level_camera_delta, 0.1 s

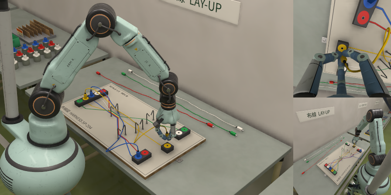R 78 974 1270, 0 100 0, -45 0 89, 6, tips 0 -9 144, 10 3 145, -13 4 146. Base. Camera 1044, 0 52 85, 100 1 0

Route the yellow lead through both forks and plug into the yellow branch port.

R499501500500500500494t500505497i487495493m515496493 B500500500
